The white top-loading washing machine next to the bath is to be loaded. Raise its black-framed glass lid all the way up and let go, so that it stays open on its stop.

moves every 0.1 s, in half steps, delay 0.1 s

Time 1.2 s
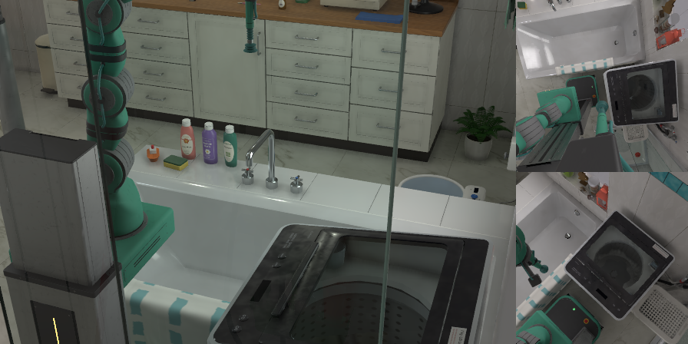C529 R494644646500600500593500464040e413619652

hold
R500510494501502498500
R502530484500504496500
R502544473500506494500
R504556467502510490500
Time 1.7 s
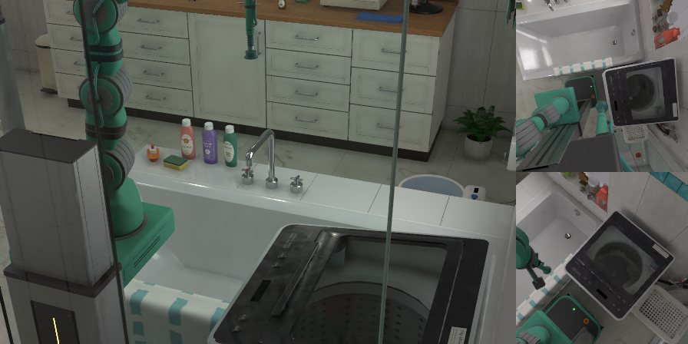C529 R494649643502600500592498462040e410619653

R505566464501514487500
R505574459501514487500
R505584453501512485500
R507592449501514485500
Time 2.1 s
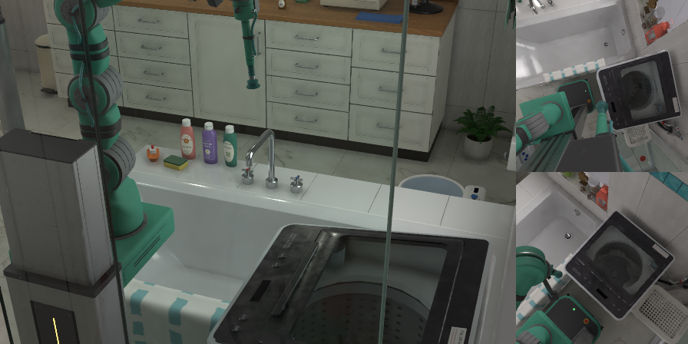C529 R495664634510599502588492453040e400618654

R507592449501514485500
R509592450501514485500
R508594452502516484500
R508594452502516484500
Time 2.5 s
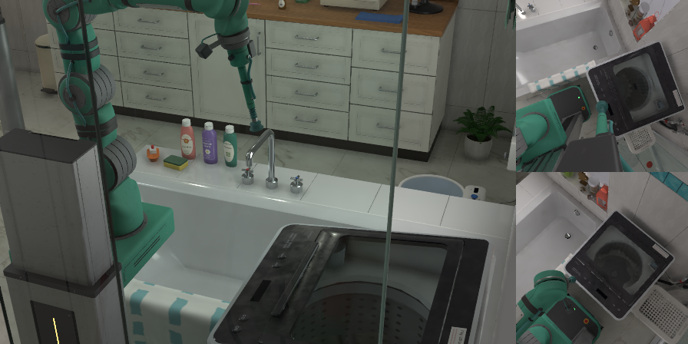C529 R497685623521598503581484443040e393619657

R507594453501514485500
R509594454501514485500
R509596454504514484500
R507596453504514484500
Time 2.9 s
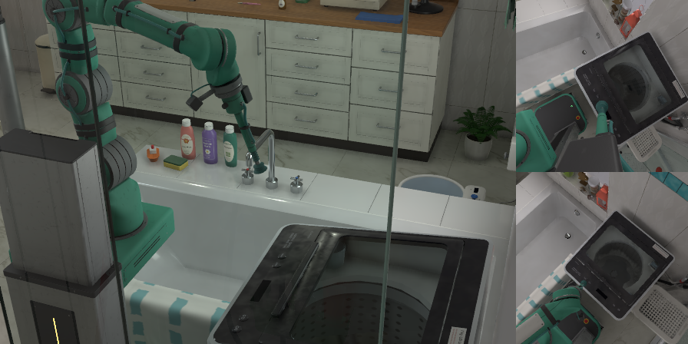C529 R498707612532595503572478434040e392619659

R508596456504516484500
R508596458504516484500
R509598459505514487500
R509596461505514487500
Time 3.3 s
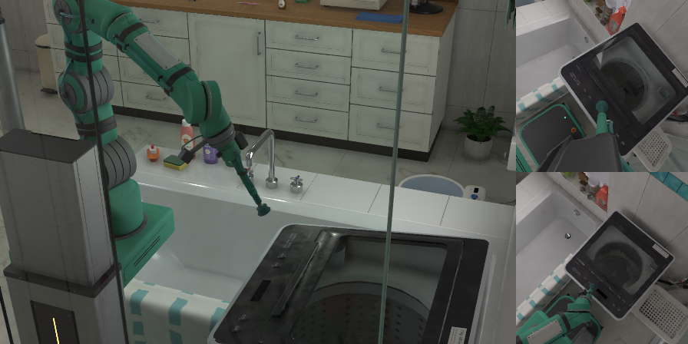C529 R500728603543590504561474425040e398620656

R511594461506514485500
R507592464506512485500
R507588464505512487500
R507576471502510488500e544520446
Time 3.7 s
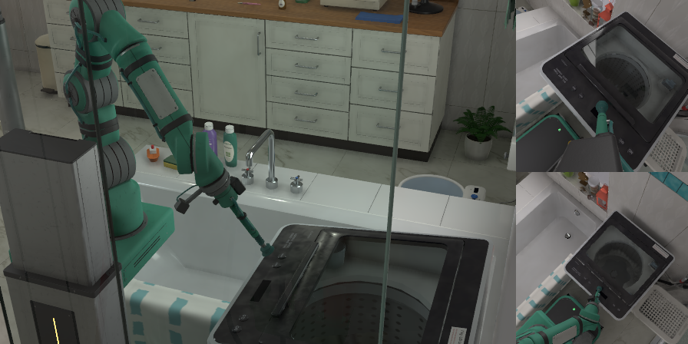C529 R502749594552585505551473418040e409622645

R506560479502508490500e535516453
R505538487502506494500
R502516494
R502504501499500497500
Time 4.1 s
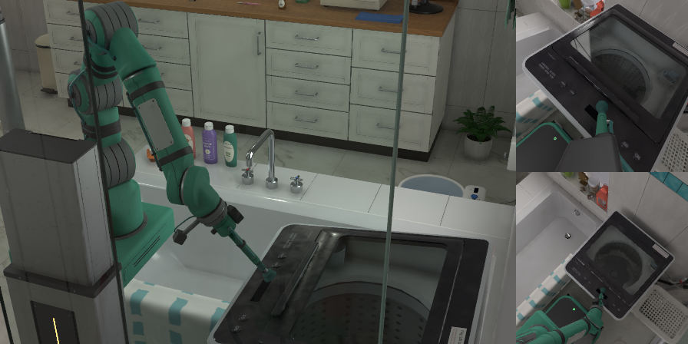C529 R503761589556582504546473415040e418626635

hold
hold
hold
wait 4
R501498503
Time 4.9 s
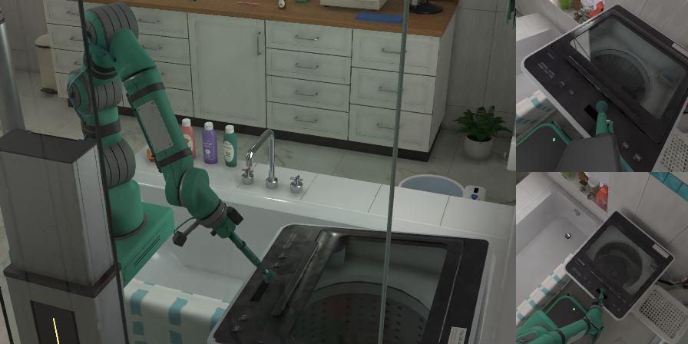C529 R503761589557582504545472415040e418626634

hold
R499498502
hold
R502502501
R507516498
R513532494
R518536492
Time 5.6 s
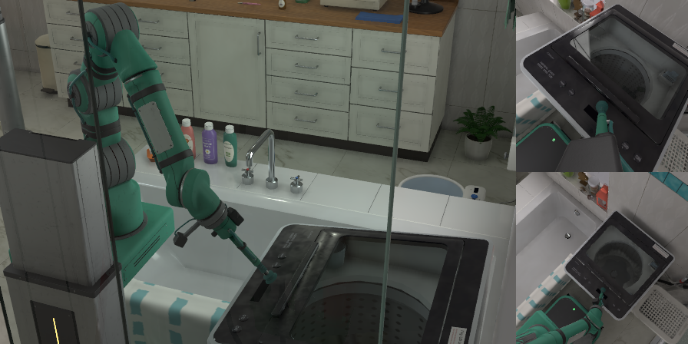C529 R504763589557582504545472415040e419627633

R520530493
R522516493
R523502492
R525496490
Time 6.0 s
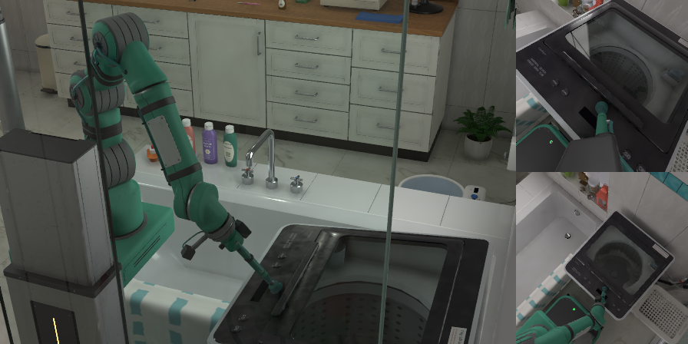C529 R508769587557582504546472415040e425631628

R524492492
R517482494500502500500
R518470492500502500500
R520460493499500502500
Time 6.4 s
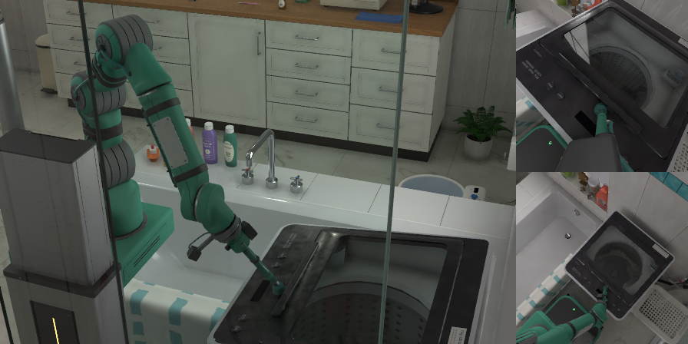C529 R510769586556583504545473415040e426631627

R520452493499500502500
R522444493501500503500
R522438493500500504500
R523430492499502504500
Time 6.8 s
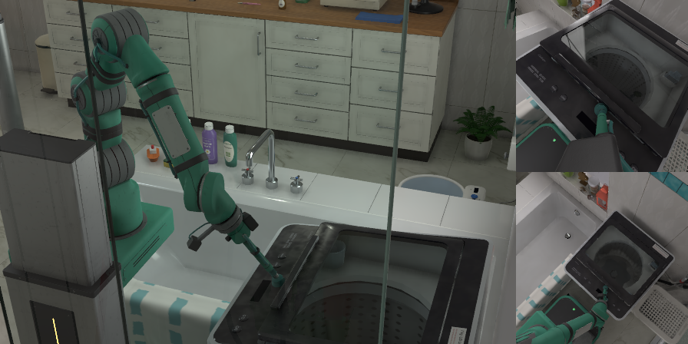C529 R510763587554584505546476415040e424628630

R525424490496502500500
R530420490492504499500
R535416488489506500500
R542410486487506499500
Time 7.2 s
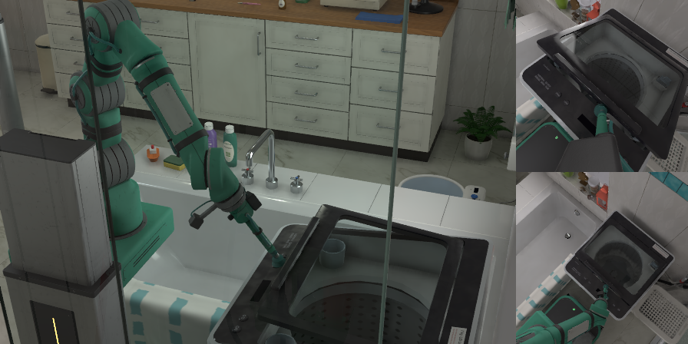C529 R511750586552585503545475415040e419624637

R549408484487506499500
R554404482487506501500
R559406480487506501500
R564408478487506501500
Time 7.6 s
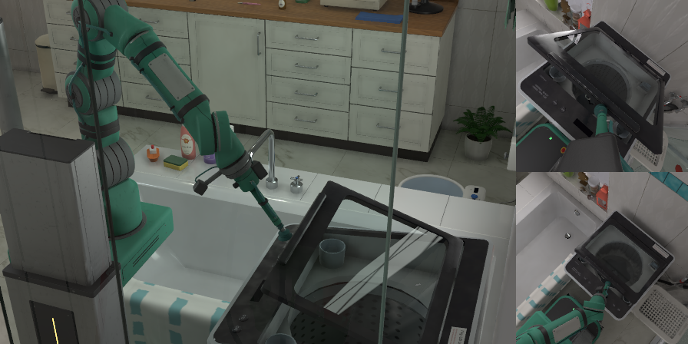C529 R515733585553585494542468415040e412621645

R567416476489506502500
R569424475489506502500
R571432476491504501500
R577438474494502500500
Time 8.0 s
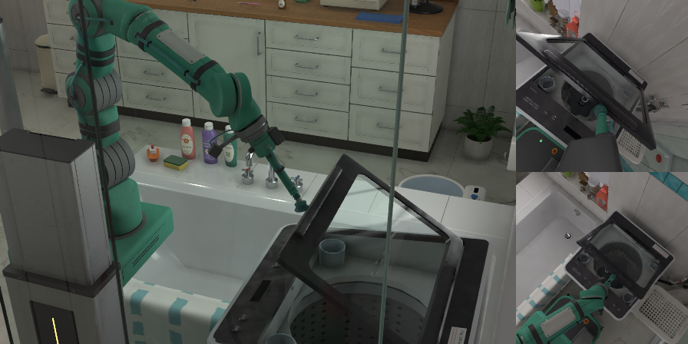C529 R525711581552583482536459416040e411620647

R579446472
R584454472500500500500
R586460471499500497500
R588460467498500495500
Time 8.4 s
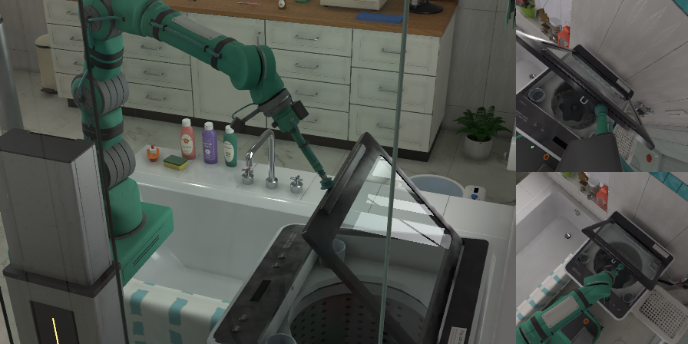C529 R538695576554582479535456417040e418620643

R586456471498500495500
R589458468497500492500
R591460469497502490500
R589468470497502490500
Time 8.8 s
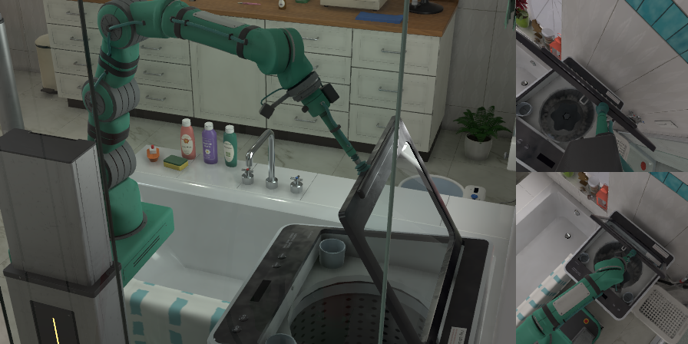C529 R555683569558578477533452419040e429624637

R584472470497500492500
R577480472497500492500
R572486474497502492500
R564492479498502493500
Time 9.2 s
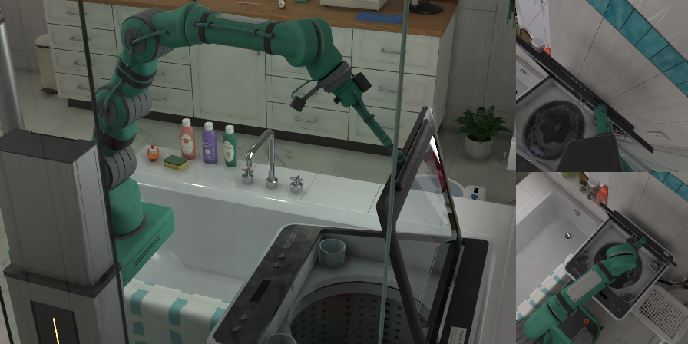C529 R571674562563574475529448420040e441630630

R556496483498500493500
R544500487
R531504491
R524506494
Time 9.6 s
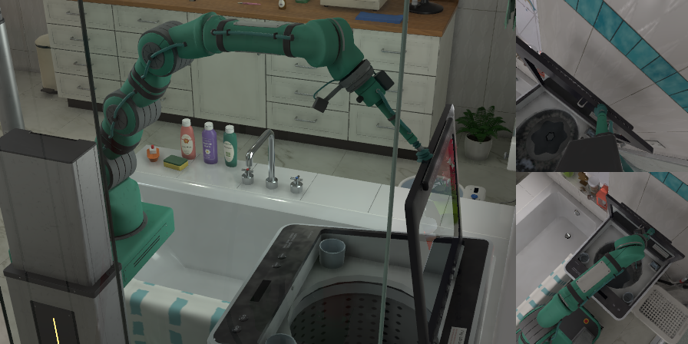C529 R582671558566571475527446420040e450636625

R526506493
R524506492499502502500
R526506493
hold
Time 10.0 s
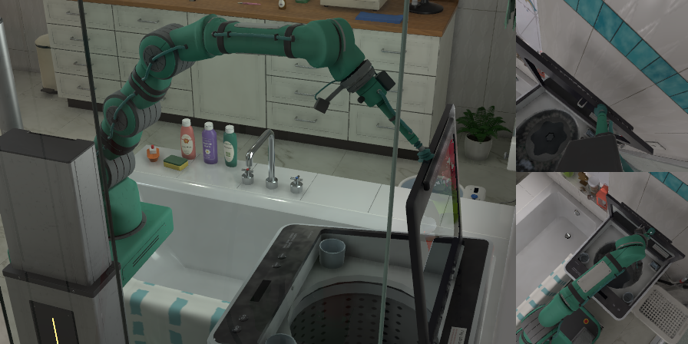C529 R582671558566571475528446420040e451637624

hold
R519496495
R514484497
R504470501
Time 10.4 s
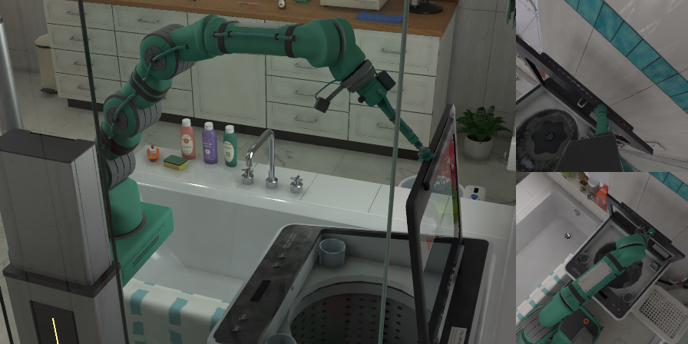C529 R582671558566571475528446420040e451637624

R491456507
R464468516
R439470524
R419476531
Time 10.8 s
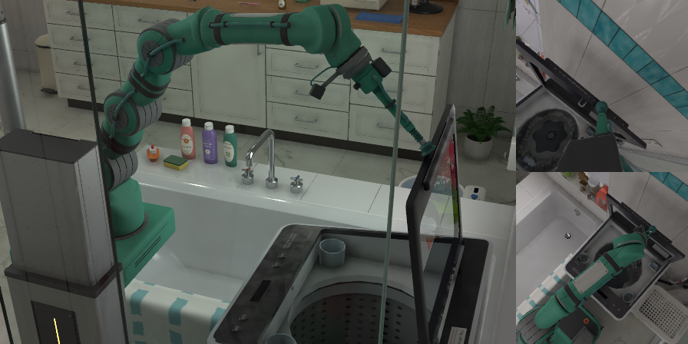C529 R578664560566571474527446420040e448634626

R414494535
R424504531
R443508525
R471506515
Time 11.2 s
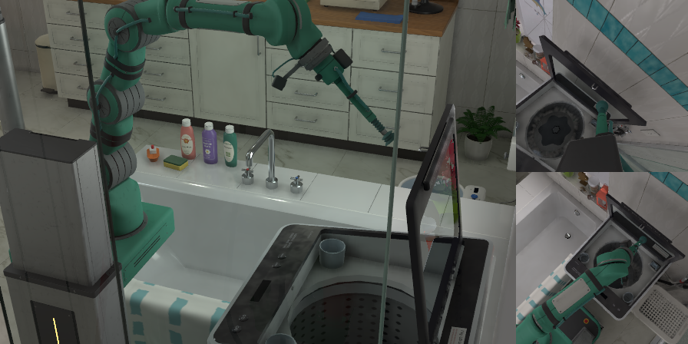C529 R561663567566571474527446420040e431624636

R492500505
R500500500
hold
hold
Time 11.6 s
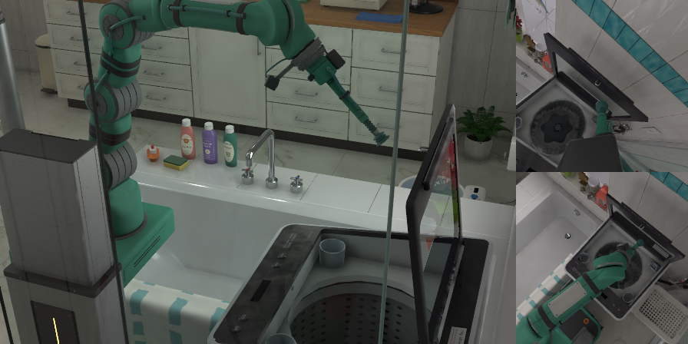C529 R559664568565571474527446420040e427623638

hold
hold
hold
hold
